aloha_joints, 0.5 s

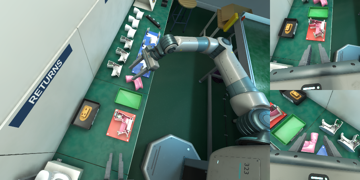R joints 74 71 -66 111 -94 63 2, 643 -361 81, 48 36 -80, 59 -80 0, 68. L joints 78 47 -65 126 -92 71 9, 541 78 120, 22 -57 -79, -93 -36 0, 28. Torso joints 554. Base. Camera 547 45 699, 6 -44 -90, -92 -37 13
[1.368, 0.818, -1.129, 2.195, -1.611, 1.234, 0.155, 0.22, 1.287, 1.238, -1.156, 1.936, -1.635, 1.094, 0.044, 0.53, 0.554, 0.000, 0.000, 0.000]

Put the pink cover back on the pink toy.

[1.367, 0.818, -1.129, 2.196, -1.612, 1.234, 0.155, 0.22, 1.208, 1.199, -1.186, 1.907, -1.711, 1.011, 0.050, 0.53, 0.554, 0.000, 0.000, 0.000]
